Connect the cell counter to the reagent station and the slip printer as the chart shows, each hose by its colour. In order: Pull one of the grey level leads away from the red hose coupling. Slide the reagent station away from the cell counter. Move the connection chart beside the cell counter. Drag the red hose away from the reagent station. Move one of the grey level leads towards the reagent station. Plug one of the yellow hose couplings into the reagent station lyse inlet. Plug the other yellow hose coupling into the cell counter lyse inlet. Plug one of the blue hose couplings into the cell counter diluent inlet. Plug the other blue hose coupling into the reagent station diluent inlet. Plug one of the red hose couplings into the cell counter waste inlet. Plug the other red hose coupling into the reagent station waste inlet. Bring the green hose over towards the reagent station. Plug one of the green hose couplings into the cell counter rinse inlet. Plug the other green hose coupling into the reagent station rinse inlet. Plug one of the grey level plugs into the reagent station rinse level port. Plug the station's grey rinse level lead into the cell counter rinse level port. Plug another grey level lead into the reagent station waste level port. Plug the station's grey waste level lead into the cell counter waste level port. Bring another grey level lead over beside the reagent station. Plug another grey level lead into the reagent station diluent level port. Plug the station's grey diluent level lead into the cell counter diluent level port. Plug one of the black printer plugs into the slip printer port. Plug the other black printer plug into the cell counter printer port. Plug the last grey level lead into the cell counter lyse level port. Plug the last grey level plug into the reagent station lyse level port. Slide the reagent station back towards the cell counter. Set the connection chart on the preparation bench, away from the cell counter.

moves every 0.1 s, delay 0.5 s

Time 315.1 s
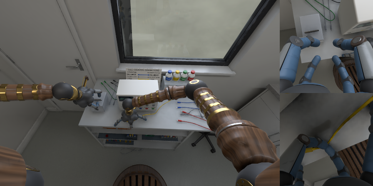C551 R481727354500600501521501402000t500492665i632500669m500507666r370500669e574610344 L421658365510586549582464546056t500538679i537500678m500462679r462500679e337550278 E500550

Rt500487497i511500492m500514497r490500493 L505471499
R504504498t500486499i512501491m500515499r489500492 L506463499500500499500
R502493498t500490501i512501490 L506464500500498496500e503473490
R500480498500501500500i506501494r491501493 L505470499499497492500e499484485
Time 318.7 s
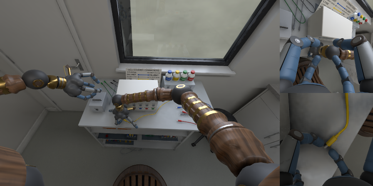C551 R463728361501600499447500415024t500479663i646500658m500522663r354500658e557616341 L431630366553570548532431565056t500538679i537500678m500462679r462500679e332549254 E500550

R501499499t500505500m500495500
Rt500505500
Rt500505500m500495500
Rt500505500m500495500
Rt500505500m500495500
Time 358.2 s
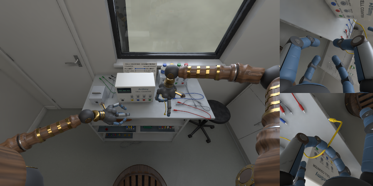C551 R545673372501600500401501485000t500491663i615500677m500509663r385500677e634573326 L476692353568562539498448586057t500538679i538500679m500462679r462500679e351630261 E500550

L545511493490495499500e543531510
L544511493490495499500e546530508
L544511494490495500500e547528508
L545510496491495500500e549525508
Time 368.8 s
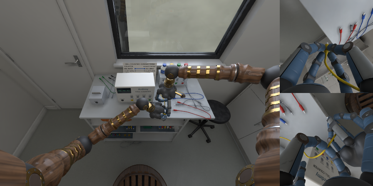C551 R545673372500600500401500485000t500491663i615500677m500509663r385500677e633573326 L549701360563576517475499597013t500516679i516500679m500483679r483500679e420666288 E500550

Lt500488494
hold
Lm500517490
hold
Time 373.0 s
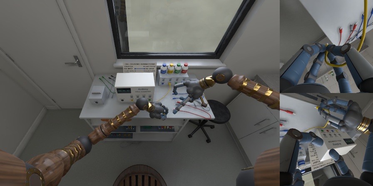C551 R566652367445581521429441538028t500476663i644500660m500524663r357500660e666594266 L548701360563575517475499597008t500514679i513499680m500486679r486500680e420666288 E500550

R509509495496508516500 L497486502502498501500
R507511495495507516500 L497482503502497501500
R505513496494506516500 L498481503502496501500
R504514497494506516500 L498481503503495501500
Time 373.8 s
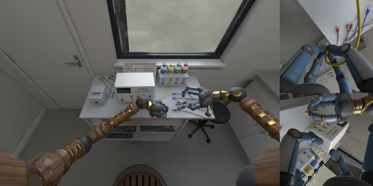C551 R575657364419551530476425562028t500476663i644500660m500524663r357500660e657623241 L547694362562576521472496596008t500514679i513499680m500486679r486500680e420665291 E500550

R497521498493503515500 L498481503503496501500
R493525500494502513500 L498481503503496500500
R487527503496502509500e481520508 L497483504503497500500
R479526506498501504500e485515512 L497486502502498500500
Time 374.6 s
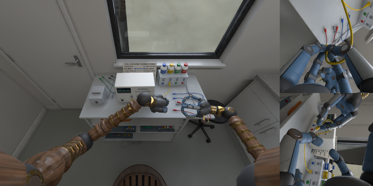C551 R574674363407515535518438576028t500476663i644500660m500524663r357500660e639647236 L546678367556575536459488590008t500514679i513499680m500486679r486500680e421663294 E500550

hold
hold
hold
hold
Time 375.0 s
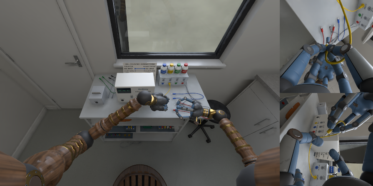C551 R569681365407514535520439577028t500476663i644500660m500524663r357500660e636650238 L546675368556574537458487590008t500514679i513499680m500486679r486500680e422662295 E500550

L499499499
R498499499
hold
hold
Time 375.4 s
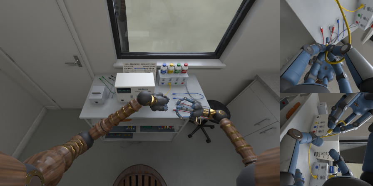C551 R569681365407514535520439577028t500476663i644500660m500524663r357500660e636649238 L545675368555574538457486589008t500514679i513499680m500486679r486500680e422663295 E500550

hold
R491500503i502500498m500499500r497500498
R483500506t500503498i501500499m500495497r499500499
R477501508t500502500i502500498m500498500r498500498
R475501508500499500500t500502499m500497498r500500499e496504514
R475502509t500505497i499500500m500493496r505500504e496503515
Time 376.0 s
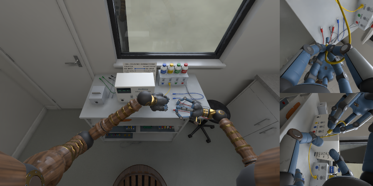C551 R568681365407514535520439577028t500476663i644500660m500524663r357500660e636650238 L545675368555574538457486589008t500514679i513499680m500486679r486500680e422663295 E500550

R476502508t500501500i504500497m500499500r499500499e494504513
R480502507t500503499i502500498m500496498r502500502e494505510
R484501504t500498502i506500494m500503503r496500497e495504508
R491500502t500499502e497502505
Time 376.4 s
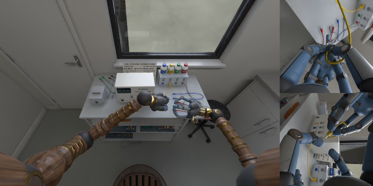C551 R561681369407514535519439577024t500478662i642500661m500521662r355500658e634652243 L545675368555574538457486589008t500514679i513499680m500486679r486500680e422663295 E500550

R496499500i503500497e499500503
Re500500502
Ri503500497
Rt500503500i506500494m500498501
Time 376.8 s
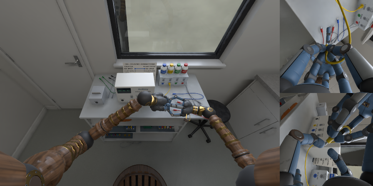C551 R552682372407514534519439577017t500481661i641500662m500518660r357500660e632653247 L546675368555574538457486589008t500514679i513499680m500486679r486500680e422663295 E500550

Rt500505500m500496501
Rt500505500m500495500
Rt500505500m500495500
Rt500505500m500494500
Rt500505500m500495500
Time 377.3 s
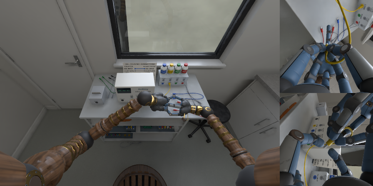C551 R550683373407514534519439577021t500480663i639500664m500520663r353500657e631653247 L546675368555574538457486589008t500514679i513499680m500486679r486500680e422663295 E500550

Rt500505500m500494500
Rt500505500m500494500
Rt500500499m500494500
Rt500503497i505500496m500496496r502500501
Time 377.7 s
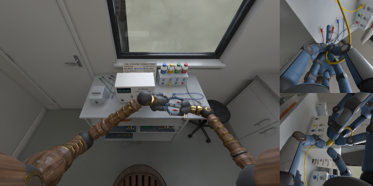C551 R551683373407514534519439577008t500486663i640500663m500515663r353500657e631653247 L546675368555574538457486589008t500514679i513499680m500486679r486500680e422663295 E500550

Rt500503496i503500497r503500503
Rt500507496i502500498m500495495r503500503
Rm500493496r506500505
Rt500507496i501500499m500492495r503500503
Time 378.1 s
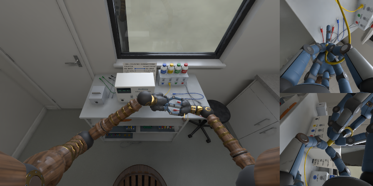C551 R551683373407514534519439577000t500490664i640500663m500509664r353500657e631653247 L545675368555574538457486589008t500514679i513499680m500486679r486500680e422663295 E500550

Rm500491494r502500502
Rt500508495i502500499m500490493r503500502
Rt500508494m500489492r502500502
Lt500491495i486501492m500513493r514500492
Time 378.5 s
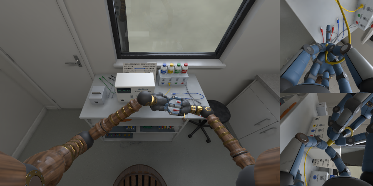C551 R551683373407514534519439577000t500491663i639500664m500509663r357500661e631653247 L546675368555574538457486589008t500514679i513499680m500486679r486500680e422663295 E500550

Rt500509493i499500500m500487490 Lt500497499i495500498m500504498r505500498
Ri497500502m500487489r498500498 Lt500501500i501500500m500499500r499500500
Rt500510492i495500503m500486489r499500499 Lt500501500i501500500m500499500r499500500
Ri493500505m500485488 Lt500502499i502500499m500498499r498500499
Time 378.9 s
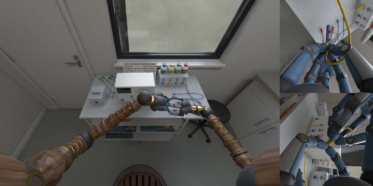C551 R551683373407514534519439577000t500491664i639500664m500509664r364500666e631653247 L545675368555574538457486589008t500514679i513499680m500486679r486500680e422663295 E500550

Rt500511491m500484487r498500499 Lt500502499i502500499m500498499r498500499
Lt500505499i507500499m500495499r495499499
Ri497500502m500483486r499500499 Lt500508499i508500499m500493500r493499499
Rt500512490i497500502m500482485 Lr495500499
Ri497500502m500481484r502500501 Lt500503500r497500500
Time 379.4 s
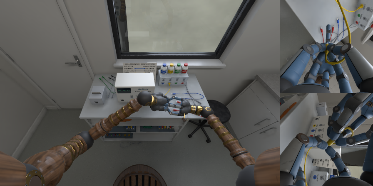C551 R551683373407514534519439577000t500491664i636500666m500509664r365500667e631653247 L545675368555574538457486589012t500516680i515500681m500484680r483501681e422663295 E500550

Rt500513489i497500502m500481483r504500502 Li501500500m500499500
Ri497500501m500480483r505500503 Lt500499500
Rt500514488i497500501m500479482r506500504 Lt500499500
Ri498500501m500478481r507500504
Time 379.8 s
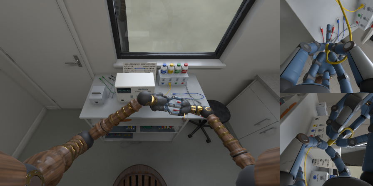C551 R550683373407514534519439577000t500491664i630500669m500510664r364500666e631653247 L546675367555574538457486589023t500522679i521500679m500479679r479500679e422663295 E500550

hold
Rt500515486i498500501m500477479r505500503
R498499499500498503500
R497499499500495506500t500516486i497500502m500476478r503500502
R496500499501495506500t500516485i498500501m500475477r503500501
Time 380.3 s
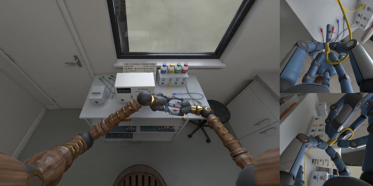C551 R551683373407514534519439577000t500491664i625500672m500510664r370500670e631653247 L546675368555574538457486589026t500523679i523500679m500477679r477500679e422663295 E500550

R496500499501495506500
R496499499501495507500t500517484i497500501m500474475r503500501
R496499499500495507500
R496500499500495507500t500518483i497500501m500473473r502500502
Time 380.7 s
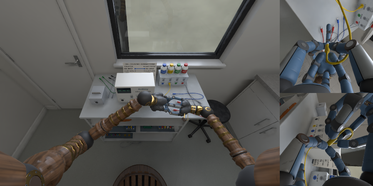C551 R550682373406511532519440578000t500491664i624500673m500510664r376500673e630654249 L546675368555574538457486589026t500523679i523500679m500477679r477500679e422663295 E500550

R496500499501495507500
R496499499501496507500t500519482i498500501m500472472r503500502
R496499499501496508500i498500501m500471471e493502516
R496499498501496508500e493501517
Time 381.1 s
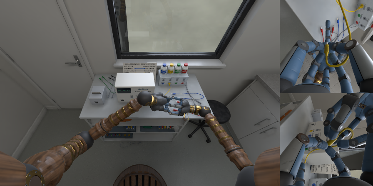C551 R549682372403501524519441578000t500491664i621500674m500510664r379500674e626657254 L546675368555574538457486589026t500523679i523500679m500477679r477500679e422663295 E500550

R497499498501496507500
Ri498500501r502500500
R498499499
hold
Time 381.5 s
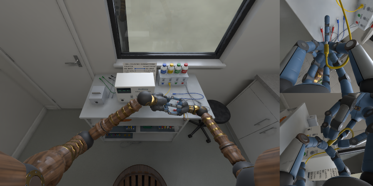C551 R548682372402490518520443579000t500491664i618500675m500510664r381500676e622658260 L546675367555574538457486589026t500523679i523500679m500477679r477500679e422663295 E500550

hold
Lt500497500i498500500m500503500r503500500
L499498498t500495500i495500500m500505500r505500500
Lr506500500
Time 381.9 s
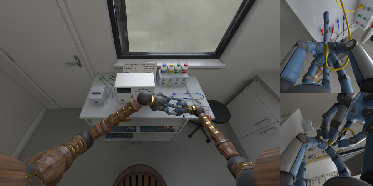C551 R547682372402482513521444580000t500491664i616500676m500510664r384500677e620659264 L546675367555574538457486589026t500523679i523500679m500477679r477500679e422663294 E500550

Lt500495500i495500500m500505500r506500500
Lt500495500i495500500m500505500r506500500
Lt500495500i495500500m500505500r506500500
Lt500501500i500500499m500506500r506500500
Lt500496498i495501497m500505497r505500497
